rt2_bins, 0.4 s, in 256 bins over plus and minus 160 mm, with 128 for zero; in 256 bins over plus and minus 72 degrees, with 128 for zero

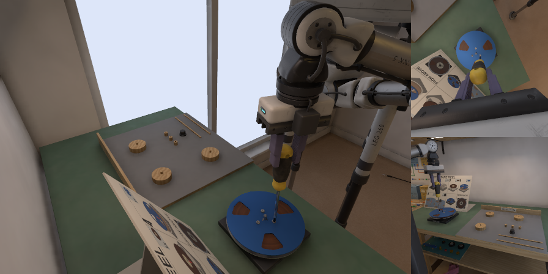R 700 17 236, -1 1 -100, -78 63 1, 31. Camera 1074 124 520, -66 -52 -55, -61 79 -1

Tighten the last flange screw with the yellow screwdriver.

0 126 128 129 128 128 43 205
